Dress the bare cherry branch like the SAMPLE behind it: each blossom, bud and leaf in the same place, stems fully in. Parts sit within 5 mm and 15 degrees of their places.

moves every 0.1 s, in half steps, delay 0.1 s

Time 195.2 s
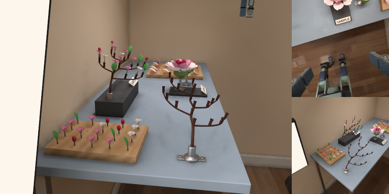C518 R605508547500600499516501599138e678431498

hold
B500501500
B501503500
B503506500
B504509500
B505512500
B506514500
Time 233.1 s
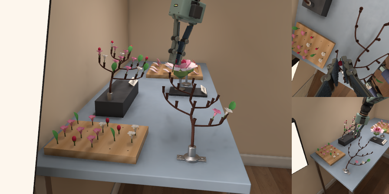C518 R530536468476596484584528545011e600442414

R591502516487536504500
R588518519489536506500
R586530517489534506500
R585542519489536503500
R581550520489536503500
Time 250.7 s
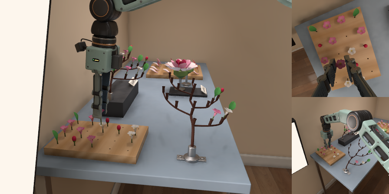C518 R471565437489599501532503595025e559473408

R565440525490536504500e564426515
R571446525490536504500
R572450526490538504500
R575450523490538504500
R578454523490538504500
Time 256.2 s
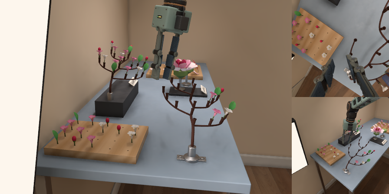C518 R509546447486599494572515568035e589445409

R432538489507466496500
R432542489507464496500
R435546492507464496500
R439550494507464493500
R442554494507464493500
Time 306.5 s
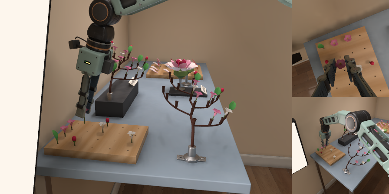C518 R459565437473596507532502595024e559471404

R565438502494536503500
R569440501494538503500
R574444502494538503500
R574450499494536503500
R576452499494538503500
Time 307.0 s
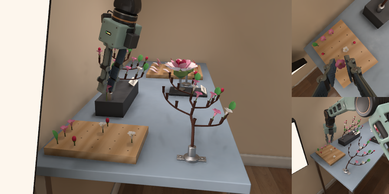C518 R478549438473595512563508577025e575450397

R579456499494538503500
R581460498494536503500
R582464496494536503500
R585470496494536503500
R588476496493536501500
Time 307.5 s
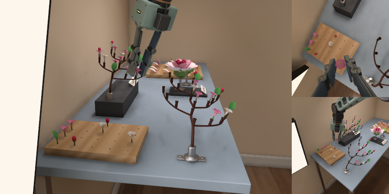C518 R500537437473595517585515550024e594437388

R589484498493538501500
R588496496494538503500
R588506496494538503500
R586520495494536503500
R579536496494536503500
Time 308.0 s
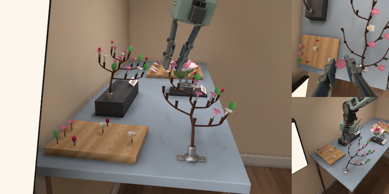C518 R527537436477595521597521513024e612430383

R568556496494536503500
R552568498494534503500
R530568498496524501500
R510556498497514500500
R503532500
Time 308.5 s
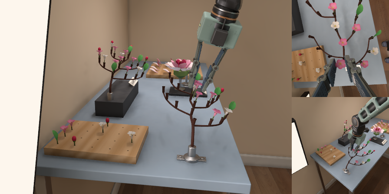C518 R539551435480595523596524488024e611431383

R501510499
hold
hold
hold
hold
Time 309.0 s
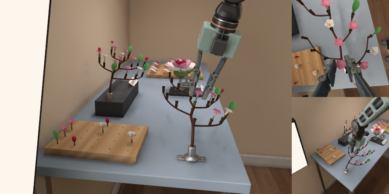C518 R539554435480595523596523486024e610431383

R497506503
R494514503501500499500
R494520503
R494524500
R497522500
R496518499
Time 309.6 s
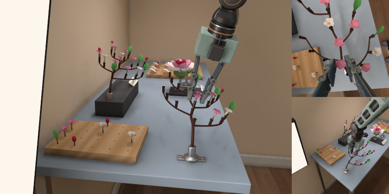C518 R538559435481595524596523486025e605432384

R497510500
hold
R500500500
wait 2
R500502500
R499504501
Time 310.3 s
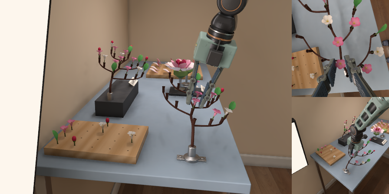C518 R537561435481595524596523486024e604433384

hold
hold
R499504499
hold
R499504499500500500510
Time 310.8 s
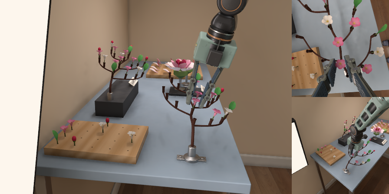C518 R537561435481595524596523486024e604433384

hold
hold
hold
R501496501
R503480500
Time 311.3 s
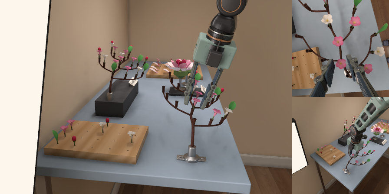C518 R537561435481595524596523486035e604433384

R501460499500498500500
R484442493501490499500
R462432488504482499500
R440436484507474499500
R426444484507468499500
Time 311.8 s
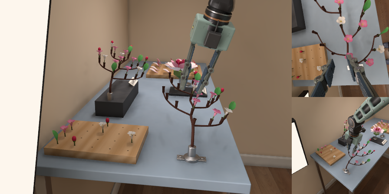C518 R530546433478595524597522500035e610431382

R416462485507464499500
R409478490510462498500
R407492493510464498500
R404502493508464500500
R405512494508464500500
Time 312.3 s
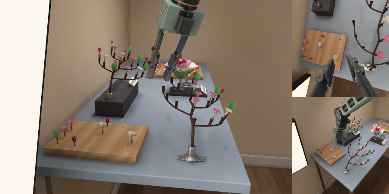C518 R505540430472593523592519534035e597435384

R407518495510464501500
R405522497510464501500
R407524498508462500500
R408528497508462500500
R409530498510464501500
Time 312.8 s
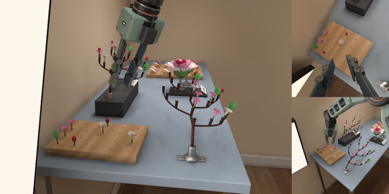C518 R477547429466592519572513568035e579445390

R409532498510464501500
R409534498508464500500
R411538500508464500500
R412540498510464501500
R414546497510462501500
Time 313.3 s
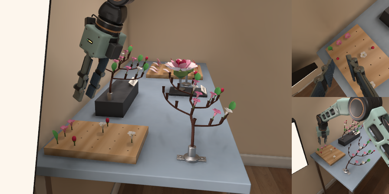C518 R453557428461591513545506589035e562463397

R421552498508464500500
R431564499508466500500
R442574499510468501500
R462572499507476501500
R482558499503486503500
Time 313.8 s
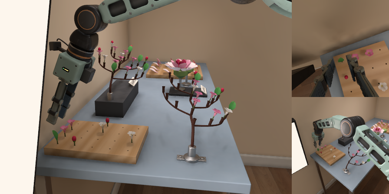C518 R438574428460591509520500598035e550488402

R494530500
hold
hold
hold
R499508501
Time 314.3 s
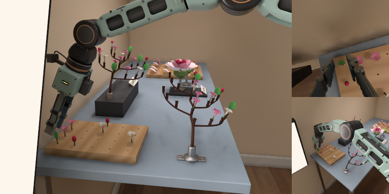C518 R437578428458590508518500598035e549490403

R499518501
R500526500
R500526500
R500524500
R500518500
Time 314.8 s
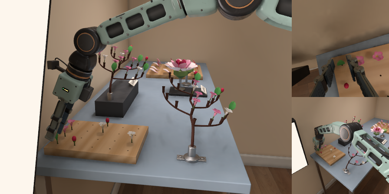C518 R437584428458590508518500598035e548493403

R500508500
R500502500
hold
hold
R500500500500500500483
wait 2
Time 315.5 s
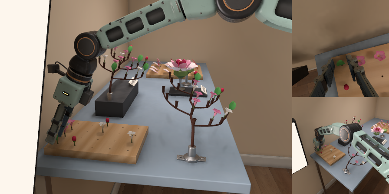C518 R437585428458590508518500598032e548494403

hold
hold
hold
R500488500
R500470500
R506448500500504500500
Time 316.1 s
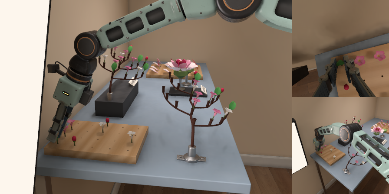C518 R437583428458590508518500598019e548492403

R517432500499510501500
R531424497497518503500
R551430497497528503500e539406480
R565442494496536504500e548402471
R575450495496538504500
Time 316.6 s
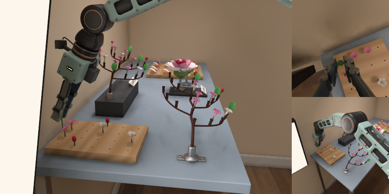C518 R446565427458590514534502594019e558470398

R581458495496536504500
R582464493496536504500
R583470498494538503500
R585472499494538503500
R586480500494536503500
